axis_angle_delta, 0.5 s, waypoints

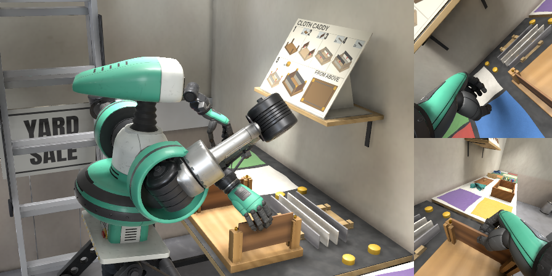R 379 -113 939, 49 -5 -87, 11 -99 12, 0, tips 15 40 125, 21 56 125, 4 54 125, -13 51 122, -28 52 109. L 428 328 1028, 0 0 -100, -98 18 0, 30, tips 15 -25 125, 21 -70 126, 4 -70 125, -13 -69 121, -28 -72 109. Base. Camera -305 -1227 1660, 38 86 -34, 92 -40 2

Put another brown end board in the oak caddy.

right position: 0.0 0.0 -1.4; rotation: -0.22 0.11 0.97 0.1; thumb: -0.1 3.6 -2.0; index: -0.2 -2.5 -1.4; middle: 0.0 -0.8 -0.4; ring: 0.1 -0.5 -0.2; little: 0.0 0.1 0.0
left position: 0.0 0.0 0.0; gripper: 3.0; thumb: 0.0 0.0 0.0; index: 0.0 0.0 0.0; middle: 0.0 0.0 0.0; ring: 0.0 0.0 0.0; little: 0.0 0.1 0.0
base: 0.0 0.0 0.0
